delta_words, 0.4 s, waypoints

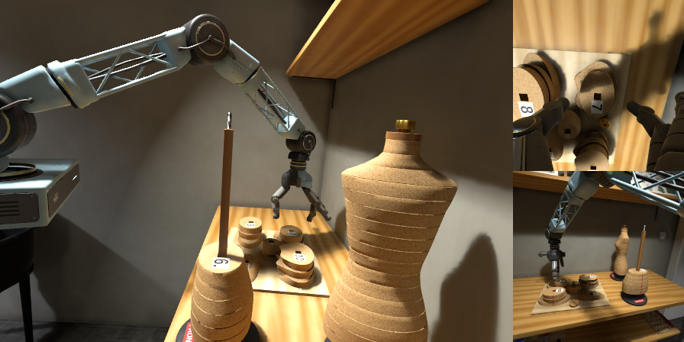R 163 334 995, 0 100 -1, 100 0 -4, 102, tips 0 -64 176, 30 125 157, 0 61 178, -30 123 158. Camera 449, 1 17 98, 100 -7 0

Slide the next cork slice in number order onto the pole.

R left 1 down 54 near 2 close 11t500507500i500498503m500491500r500500499
